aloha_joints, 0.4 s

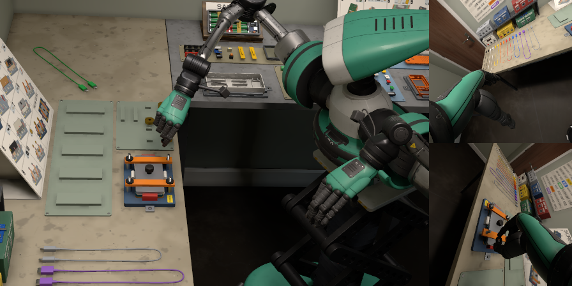R joints -10 114 21 123 95 -34 -6, 518 -242 89, 25 -15 -96, 66 75 5, 7, tips 15 31 124, 16 62 125, 7 44 67, -10 41 60, -21 41 54. L joints 116 91 -59 127 95 -95 36, 399 327 258, 0 -1 -100, -100 1 0, 96, tips 15 12 123, 21 -106 124, 4 -106 125, -13 -107 122, -28 -104 102. Torso joints 172. Base. Camera 1270 1199 1247, -43 -69 -58, -88 47 10
[2.018, 1.587, -1.036, 2.210, 1.659, -1.653, 0.631, 1.00, 0.015, 0.012, 0.123, 0.021, -0.106, 0.124, 0.004, -0.106, 0.125, -0.013, -0.107, 0.122, -0.028, -0.104, 0.102, -0.168, 1.998, 0.363, 2.142, 1.653, -0.587, -0.112, 0.07, 0.015, 0.031, 0.124, 0.016, 0.062, 0.125, 0.007, 0.044, 0.067, -0.010, 0.041, 0.060, -0.021, 0.041, 0.054, 0.172, 0.000, 0.000, 0.000]

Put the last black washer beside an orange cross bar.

[2.018, 1.587, -1.036, 2.210, 1.660, -1.653, 0.631, 1.00, 0.015, 0.012, 0.123, 0.021, -0.106, 0.124, 0.004, -0.106, 0.125, -0.013, -0.107, 0.122, -0.028, -0.104, 0.102, -0.263, 2.076, 0.416, 2.143, 1.650, -0.525, -0.212, 0.00, 0.016, 0.036, 0.123, 0.016, 0.057, 0.124, 0.006, 0.043, 0.068, -0.010, 0.041, 0.060, -0.021, 0.041, 0.055, 0.172, 0.000, 0.000, 0.000]
